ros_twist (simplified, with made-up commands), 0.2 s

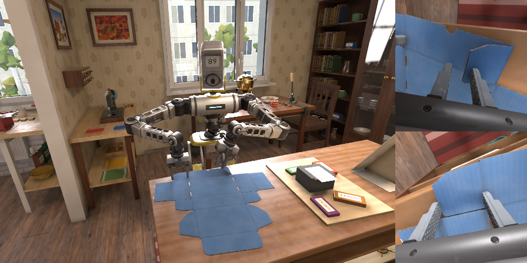R 385 -247 13, 0 3 -100, 1 100 4, 68. L 383 -36 59, 0 -37 -93, 0 93 -37, 30. Base. Camera 1387 -260 636, -93 11 -36, 13 99 -4

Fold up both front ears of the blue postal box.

right_twist: {linear: {x: 0.000, y: 0.000, z: 0.000}, angular: {x: 0.00, y: 0.00, z: 0.00}}
right_gripper: {position: 0.066}
left_twist: {linear: {x: -0.002, y: -0.031, z: -0.081}, angular: {x: -0.68, y: -0.02, z: 0.00}}
left_gripper: {position: 0.030}
cmd_vel: {linear: {x: 0.000, y: 0.000}, angular: {z: 0.00}}
